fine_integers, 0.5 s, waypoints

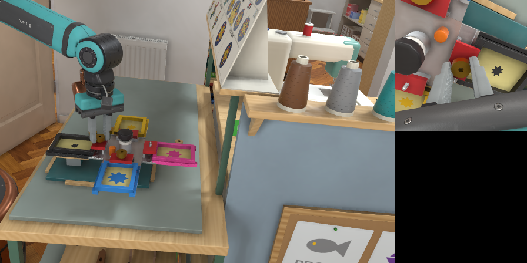R 623 -402 109, 0 0 -100, -91 -42 0, 25. Camera 641 -1324 620, 22 86 -46, 97 -19 11
62259,-40170,10874,-26470,16902,57,2501

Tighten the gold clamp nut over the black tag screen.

62260,-40121,10902,-11271,29365,-26,0
